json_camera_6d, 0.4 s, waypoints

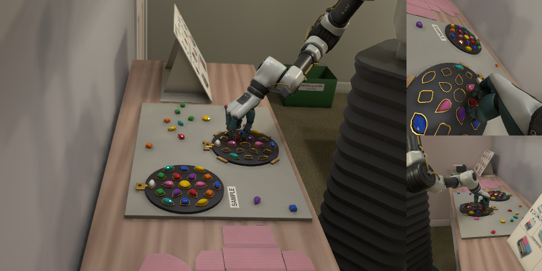R 111 3 1399, -6 87 48, -86 20 -47, 12, tips 15 28 124, 15 66 126, 6 44 69, -10 41 61, -22 40 55. Base. Camera 1510, 6 -87 -49
{"arm": {"position": [0.111, 0.003, 1.399], "rotation": [0.504, 0.444, -0.741, -0.862, 0.197, -0.468], "gripper": 0.012, "thumb": [0.015, 0.028, 0.124], "index": [0.015, 0.066, 0.126], "middle": [0.006, 0.044, 0.069], "ring": [-0.010, 0.041, 0.061], "little": [-0.022, 0.040, 0.055]}, "base": [0.000, 0.000, 0.000]}

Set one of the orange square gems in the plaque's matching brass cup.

{"arm": {"position": [0.111, -0.002, 1.397], "rotation": [0.504, 0.444, -0.741, -0.861, 0.197, -0.468], "gripper": 0.013, "thumb": [0.015, 0.027, 0.124], "index": [0.015, 0.067, 0.126], "middle": [0.006, 0.043, 0.073], "ring": [-0.010, 0.040, 0.065], "little": [-0.022, 0.040, 0.058]}, "base": [0.000, 0.000, 0.000]}
